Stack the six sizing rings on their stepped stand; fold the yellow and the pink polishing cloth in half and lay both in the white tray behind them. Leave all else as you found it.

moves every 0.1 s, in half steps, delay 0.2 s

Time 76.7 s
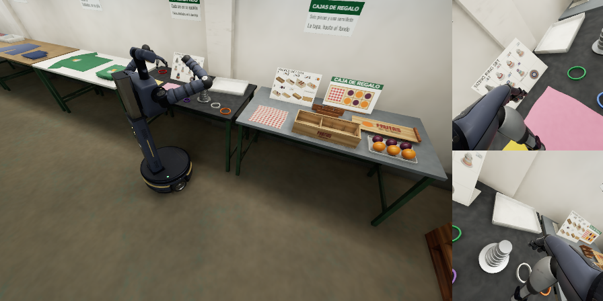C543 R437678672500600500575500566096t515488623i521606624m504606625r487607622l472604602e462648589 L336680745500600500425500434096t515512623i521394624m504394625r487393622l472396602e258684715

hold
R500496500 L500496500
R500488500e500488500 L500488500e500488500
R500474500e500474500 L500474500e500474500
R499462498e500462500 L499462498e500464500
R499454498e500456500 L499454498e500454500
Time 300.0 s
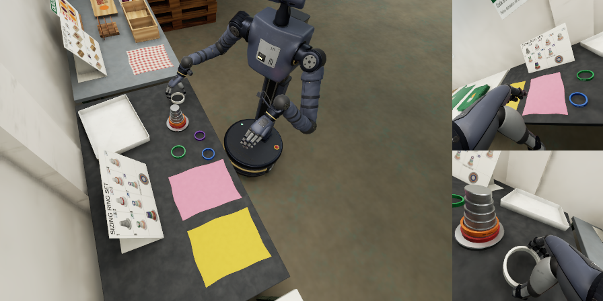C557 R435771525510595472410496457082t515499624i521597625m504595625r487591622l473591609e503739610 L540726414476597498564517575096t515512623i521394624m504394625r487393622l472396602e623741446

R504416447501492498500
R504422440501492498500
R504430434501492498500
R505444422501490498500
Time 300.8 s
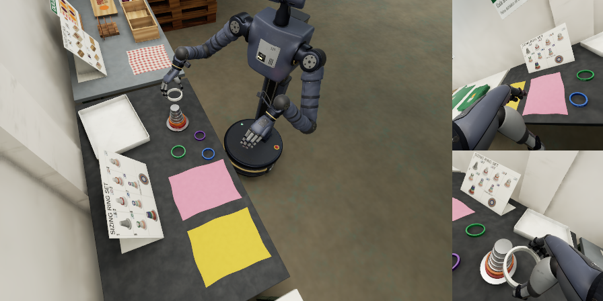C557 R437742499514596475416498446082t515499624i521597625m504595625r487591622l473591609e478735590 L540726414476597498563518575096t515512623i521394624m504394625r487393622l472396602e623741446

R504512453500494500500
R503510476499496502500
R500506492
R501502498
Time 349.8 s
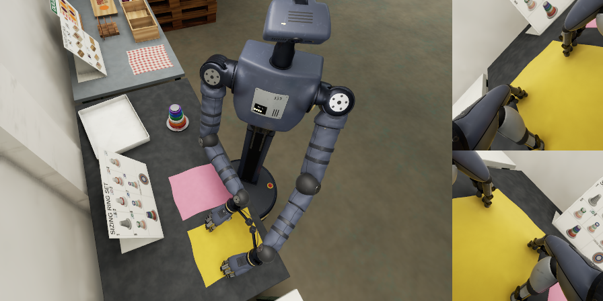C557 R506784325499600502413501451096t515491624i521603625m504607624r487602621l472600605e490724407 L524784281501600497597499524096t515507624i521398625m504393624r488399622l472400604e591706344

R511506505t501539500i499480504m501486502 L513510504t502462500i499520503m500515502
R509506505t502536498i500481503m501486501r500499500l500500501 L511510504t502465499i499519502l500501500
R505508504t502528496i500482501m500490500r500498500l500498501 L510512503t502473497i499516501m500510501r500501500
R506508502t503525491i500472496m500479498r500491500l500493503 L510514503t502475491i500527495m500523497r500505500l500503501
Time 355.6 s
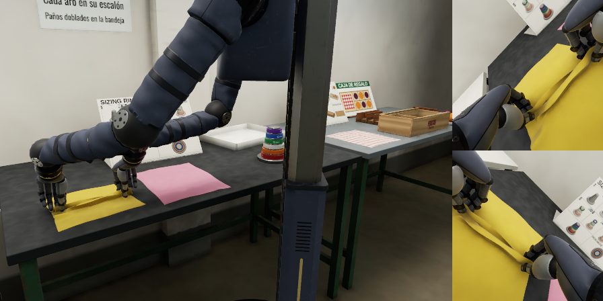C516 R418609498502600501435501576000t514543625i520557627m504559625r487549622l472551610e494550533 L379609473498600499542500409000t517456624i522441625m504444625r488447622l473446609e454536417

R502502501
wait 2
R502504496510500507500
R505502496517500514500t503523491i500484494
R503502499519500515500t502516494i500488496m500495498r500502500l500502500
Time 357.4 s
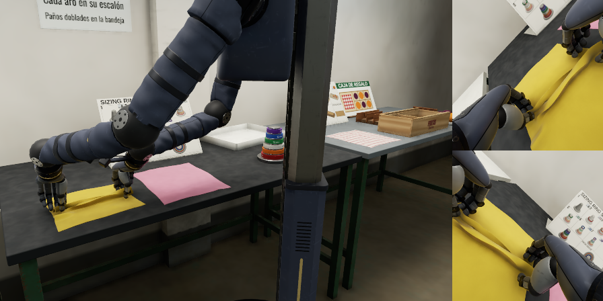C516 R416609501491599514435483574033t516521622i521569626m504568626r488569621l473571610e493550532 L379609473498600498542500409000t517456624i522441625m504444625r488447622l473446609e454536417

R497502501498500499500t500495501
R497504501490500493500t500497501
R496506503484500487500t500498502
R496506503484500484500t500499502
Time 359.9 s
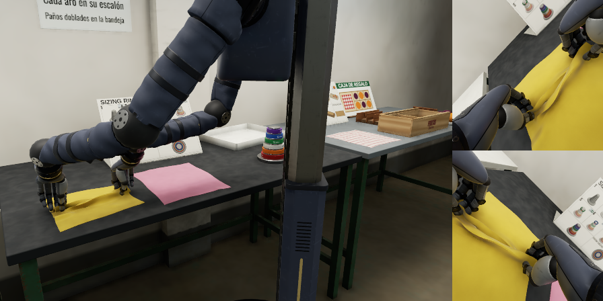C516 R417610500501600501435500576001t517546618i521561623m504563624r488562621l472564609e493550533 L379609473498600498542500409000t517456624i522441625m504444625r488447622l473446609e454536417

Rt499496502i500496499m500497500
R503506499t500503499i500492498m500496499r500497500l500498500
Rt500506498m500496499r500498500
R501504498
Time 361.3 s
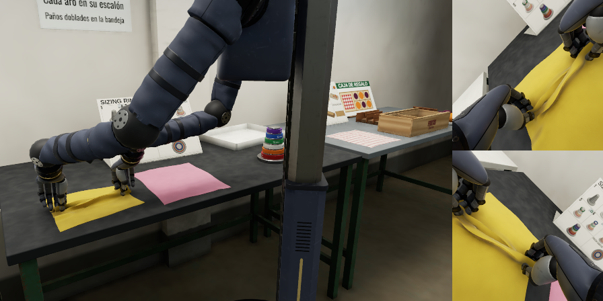C516 R417609500502600501435500576001t516543621i521559624m504560625r488556622l472558609e493550533 L379609473498600499542500409000t517456624i522441625m504444625r488447622l473446609e454536417

R501500498499500497500
hold
Rl500499500
hold
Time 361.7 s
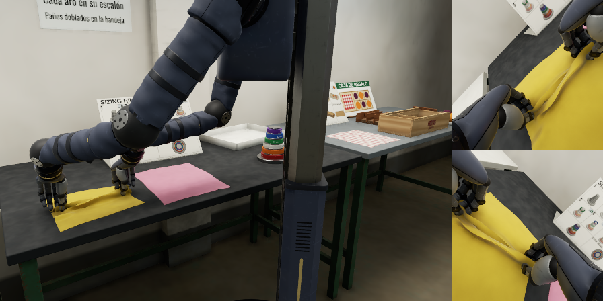C516 R417609500502600501435501576001t517543621i521558625m504559625r488555622l472557609e493550533 L379609473498600499542500409000t517456624i522441625m504444625r488447622l473446609e454536417

Ri499491497
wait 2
R500490500r500499500 L499492497
R500474500 L499474497
R499456502502500501500 L499452502
R500438500 L501436503
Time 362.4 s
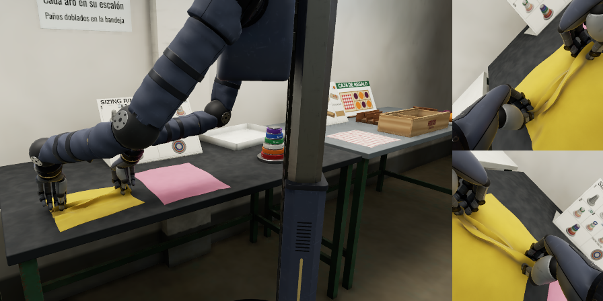C516 R417606500503600501435501576001t516543621i521558625m504558625r488554622l472556609e493550533 L379607473498600498542499409000t516454624i522441625m504444625r488447622l473446609e455536415

R500418500503500504500 L500418500502500501500
R500402500504500505500e487496507 L500402500505500503500
R501394503506496506500e481494510 L504392497508496502500
R504394505506492506500e479492514 L510392494510492503500
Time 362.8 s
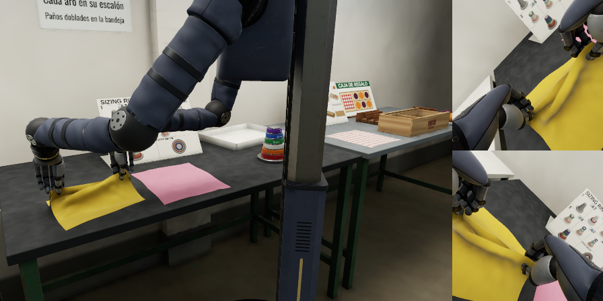C516 R417593500501600502435499576001t516543621i521558625m504558625r488554622l472556609e493550534 L379593473497600499542501409000t516454623i522441625m504444625r488447622l473446609e455536411

R506398510508484507500e479492525 L521396491510484503500
R508404515510474507500 L534406487511474504500
R509416521509468509500 L543416484511468506500
R509428521508466511500 L547426485511466506500
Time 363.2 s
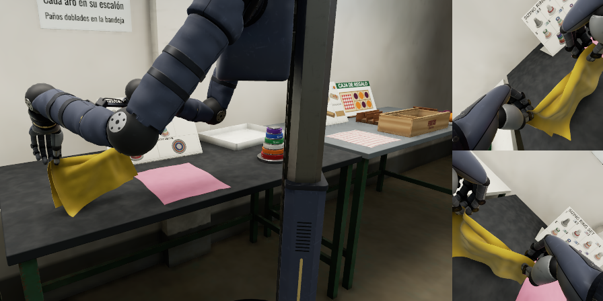C516 R417570501495600507428492569001t516543621i521558625m504558625r488554622l472556609e489549538 L382570472494600506550508414000t516454623i522441625m504444625r488447622l473446609e457535402

R507436520506466510500 L548436487511466506500
R505442521506466510500 L547444489510466507500
R506446519504466509500e494484561 L547448489508466507500
R506450519503466511500 L549450493506468506500
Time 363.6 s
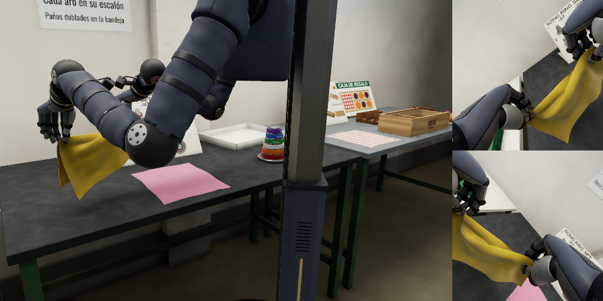C516 R419555506485598510414483549001t517543621i521558625m504558625r488554622l472556609e488547548 L392555469486598511569518430000t516454623i522441625m504444625r488447622l473446609e467539395

R503450515503464511500 L551450494505468507500
R503450515501464510500i500490497 L552450496505466507500
R502450513501466510500 L552450496507466508500
R502450513500466512500 L553452499504466509500
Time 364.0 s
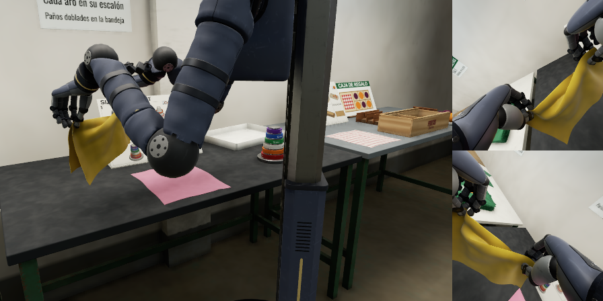C516 R419544509476597507406475524001t517543621i521558625m504558625r488554622l472556609e487543561 L402544467478597512583525450000t516454623i522441625m504444625r488447622l473446609e476543396

R501454510499470511500t500511496m500495498 L547456501502470508500
R502464508498474508500l500499500 L538464502503474506500
R500478504500484504500 L524478502501484503500
R499490502r500499500 L511492501499494502500
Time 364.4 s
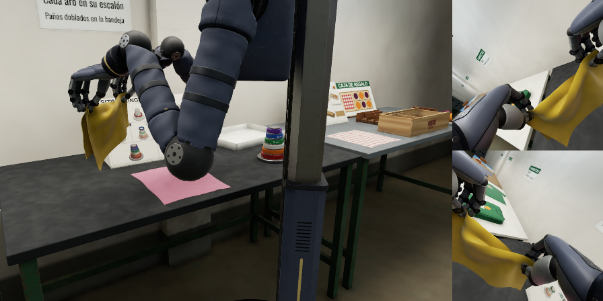C516 R419534511467595501406467502000t518543621i521558625m504558624r488554622l472556609e488538572 L412533466469594510590533472000t516454623i522441625m504444625r488447622l473446609e483548403

R498498499500498500500i499489496
Rt499512495
hold
R502500501
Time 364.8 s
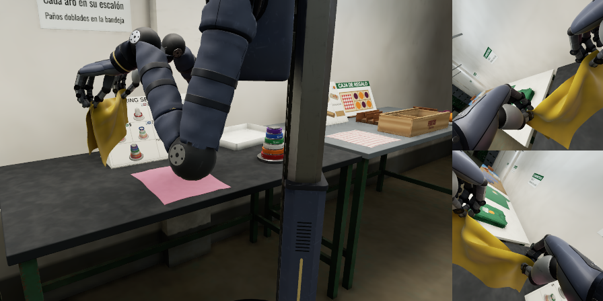C516 R419531512466594499406466497000t518543622i521558625m504558625r488553622l472555609e488537576 L414531466467594508591534477000t516454623i522441625m504444625r488447622l473446609e484549406

hold
hold
L499500502
hold
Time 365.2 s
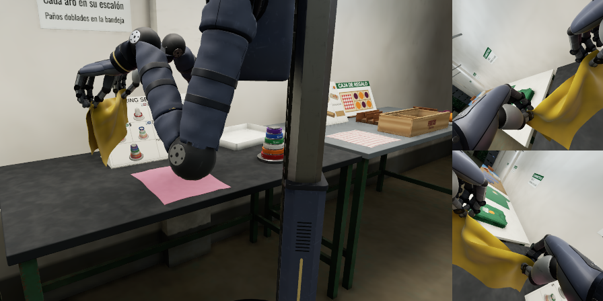C516 R419531512466594499406466497000t518543622i521558625m504558625r488553621l472555609e488537576 L414531466467594508591534477000t516454623i522441625m504444625r488447622l473446609e484549407

hold
hold
hold
hold
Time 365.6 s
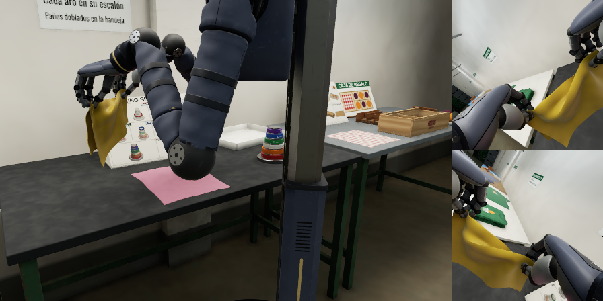C516 R419532512466594499406466497000t518543622i521558625m504558625r488553621l472555609e488537576 L414531467467594508591534477000t516454623i522441625m504444625r488447622l473446609e484549407

hold
B499500497
B497500492
B494500486
B491500480
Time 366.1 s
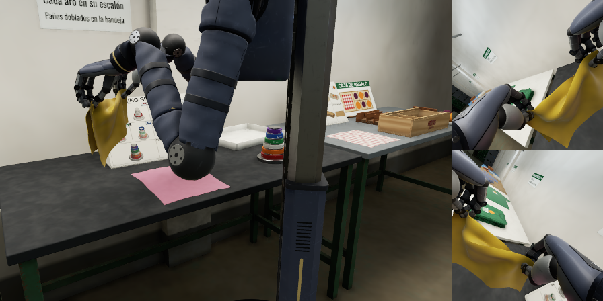C516 R420532512466594499406466498000t518543622i521558625m504558625r488553621l472555609e489537576 L414532467467594509591534476000t516454623i522441625m504444625r488447622l473446609e484549407

B489500474
B487500469
R502500501 L502500501 B485501463
B483501458
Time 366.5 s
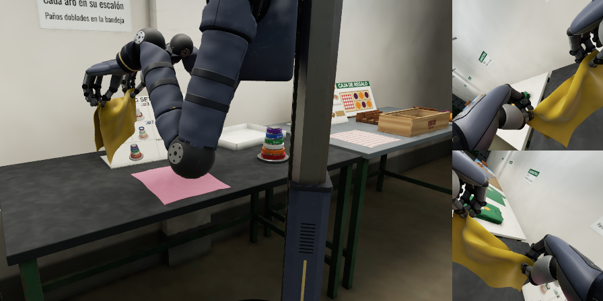C516 R426532518466594501406466503000t517543622i521558625m504558625r488553621l472555609e497537577 L418531474468594511589534471000t516454623i522441625m504444625r488447622l473446609e483549409

B480501454
B478501450
R503498499 B476501444
L502498501 B474501439
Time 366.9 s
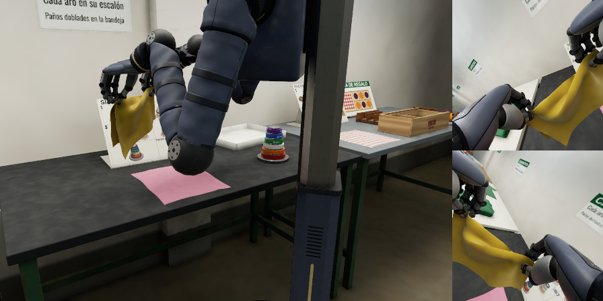C516 R440532530467594505407466515000t517543622i521558625m504558625r488553621l472555609e517537579 L426532487469594514585534459000t516454623i522441625m504444625r488447622l473446609e483549414

R502498501 B473502435
B471502431
R502500501 B470502429
B468502427
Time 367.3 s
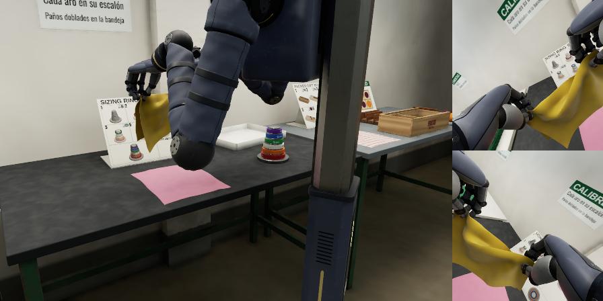C516 R465531545469594512412466535000t517543622i521558625m504558625r488553621l472555609e554536576 L443532506473594521574534442000t516454623i522441625m504444625r488447622l473446609e483549423

B467503422
B466503420
B465503419
B464503418
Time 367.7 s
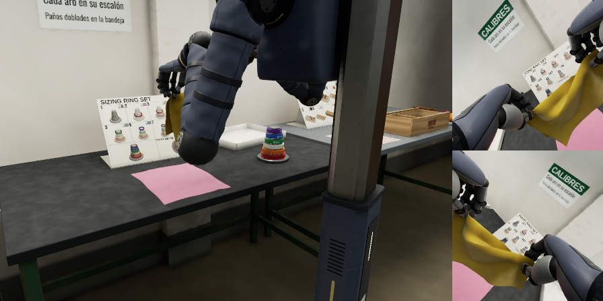C516 R492532554472594518421466551000t517543622i521558625m504558625r488553621l472555609e581536568 L462532520478594526561534429000t516454623i522441625m504444625r488447622l473446609e485549430

L501500498 B463503415
B463503414
B463503413
R501500498500502500500 B463503412
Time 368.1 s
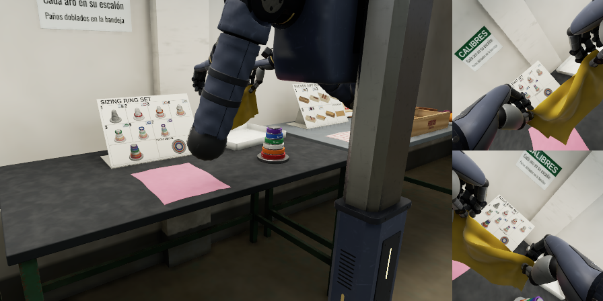C516 R532532556478594525439466571000t516543622i521558625m504558625r488553621l472555609e625536543 L494532532486594531539534414000t516454623i522441625m504444625r488447622l473446609e491549440

B463504413
B463504413
R498498499 B463503416
B464503418
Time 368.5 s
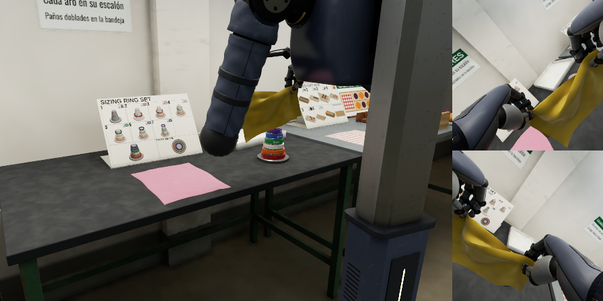C516 R564532550484594530457466584000t516543622i521558625m504558625r488553621l472555609e648537520 L521532536493594533518534408000t516454623i522441625m504444625r488447622l473446609e496549446

B464503417
B465503418
B466503422
B468503424
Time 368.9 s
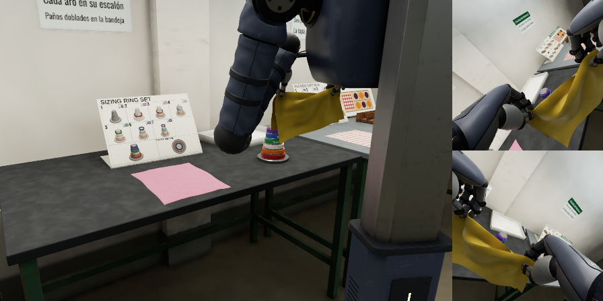C516 R596532535492594533480466592000t516543622i521558625m504558625r488553621l472555609e670537484 L551532532502594534495534406000t516454623i522441625m504444625r488447622l473446609e505549451

B469503427
L497500501 B470503431
R497500501 B472503435
B474502439
